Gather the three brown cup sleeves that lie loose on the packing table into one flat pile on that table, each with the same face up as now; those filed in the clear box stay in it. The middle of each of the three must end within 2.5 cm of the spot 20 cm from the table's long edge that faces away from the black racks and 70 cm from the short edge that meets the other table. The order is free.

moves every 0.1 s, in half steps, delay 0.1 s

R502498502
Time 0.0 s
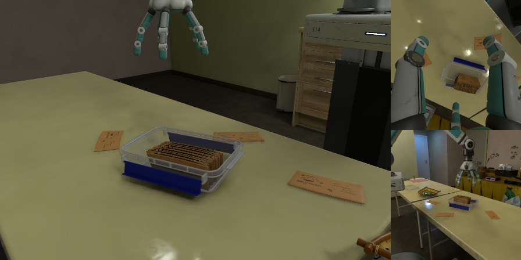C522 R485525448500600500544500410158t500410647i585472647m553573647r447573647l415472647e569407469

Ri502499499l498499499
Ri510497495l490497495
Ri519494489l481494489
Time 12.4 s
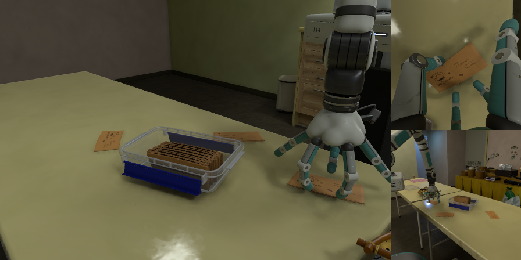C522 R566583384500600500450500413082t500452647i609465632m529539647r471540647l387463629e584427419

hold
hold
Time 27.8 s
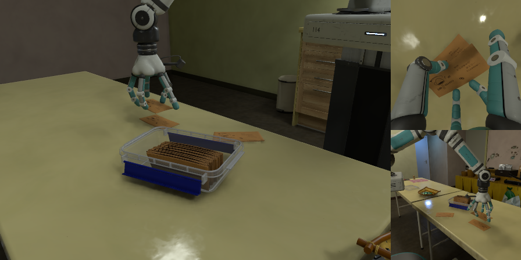C522 R464571483500600499420499440061t500462646i596469642m522532646r478533646l411471645e539439482

R506546506500490500500
R504532502
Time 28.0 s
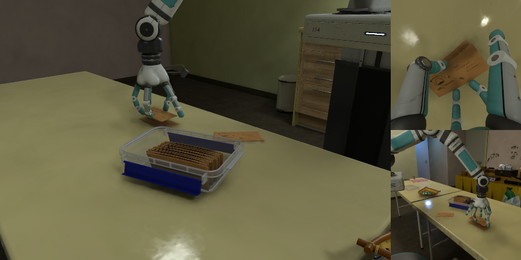C522 R466579484500600500424500435061t500462646i596469642m522532646r478533646l411471645e537442483

R504516500
R502504500
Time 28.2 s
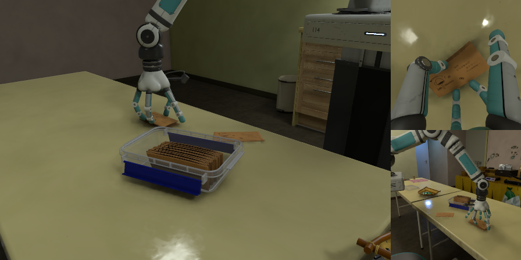C522 R466583485500600500425500433061t500462646i596469642m522532646r478533646l411471645e535445483

hold
hold
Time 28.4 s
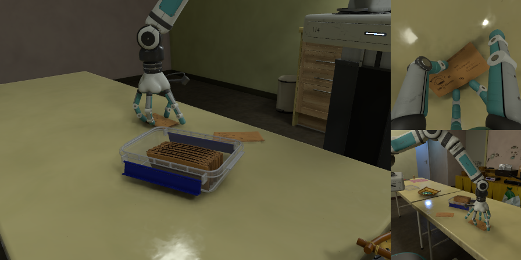C522 R466583485500600500425500433061t500462646i596469642m522532646r478533646l411471645e535446483

R502496500t500505498i502499499m499496499r502496499l497499499
R502494500t500498500i508498495m502500500r498500500l488496494
R502494500t500491500i512496491m506506500r495505500l481494489
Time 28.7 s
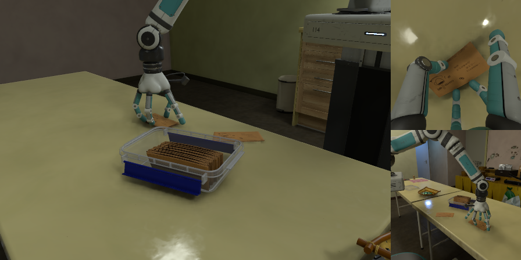C522 R466583485500600500425500433061t500462646i597469642m522532646r478533646l411471645e535446483

R502490500500498500500t500489500m507508500r494507500l483495489
R506480498500496500500i506498495l488496491
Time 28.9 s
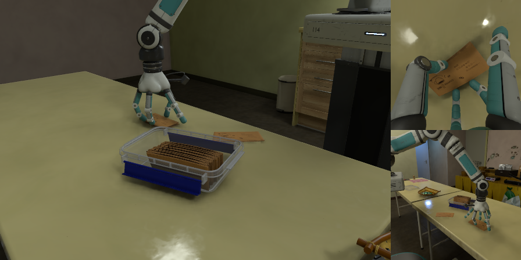C522 R466583485500600500425500433065t500460646i602467638m523533646r476533646l401468640e535445483

R512470494500494500500t500496500i504499497r497504500l492497493
R530464485500488500500i504499497
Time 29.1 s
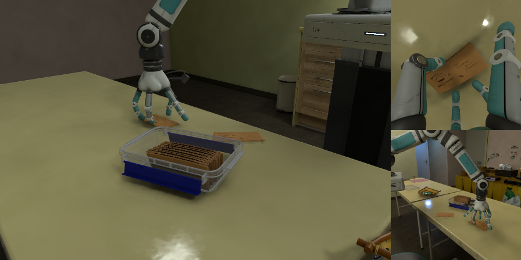C522 R467580484500600500427500432080t500452646i607465635m528539646r472539646l391465633e537442483

R553464474500480500500
R573474460500472500500i504499496
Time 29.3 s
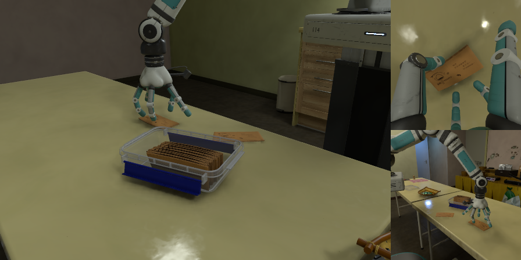C522 R469577483500600500429500429081t500451646i608465634m529540646r472539646l388464630e538439482

R587484453500468500500
R596492451500466500500i504499496
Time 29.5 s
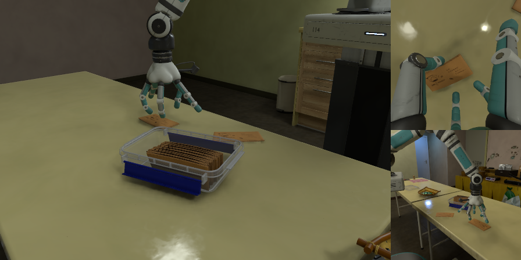C522 R477574479500600500437500422082t500451646i609465633m529540646r471540646l387463629e542433480

R598498451500466500500
R596500451500468500500i504498496
